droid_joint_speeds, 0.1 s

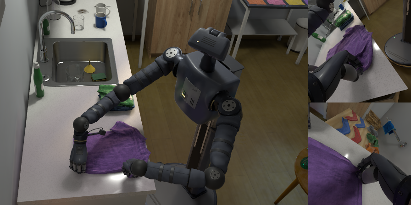R joints 62 6 -47 46 65 -63 -38, 691 -23 14, 0 1 -100, 51 86 1, 0, tips 16 42 122, 21 58 125, 4 57 125, -12 54 121, -28 55 109. L joints 64 41 -75 88 105 -71 -70, 495 128 16, 1 0 -100, 31 95 0, 0, tips 16 -44 121, 21 -58 124, 4 -56 124, -13 -55 122, -28 -57 110. Torso joints 754. Base. Camera 1119 978 1434, -47 -58 -66, -83 54 11

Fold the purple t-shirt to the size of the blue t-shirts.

[0.00, 0.01, 0.00, 0.03, -0.01, -0.01, 0.02, 0.99, 0.000, 0.000, 0.000, -0.001, -0.012, -0.008, 0.000, 0.000, 0.000, 0.000, 0.000, 0.000, 0.000, 0.000, 0.000, 0.00, 0.01, 0.00, 0.01, 0.00, 0.00, 0.00, 1.00, -0.001, -0.012, -0.003, 0.000, 0.000, 0.000, -0.002, 0.011, 0.000, 0.000, 0.010, 0.000, 0.009, 0.008, 0.000, 0.000, 0.000, 0.000, 0.00]
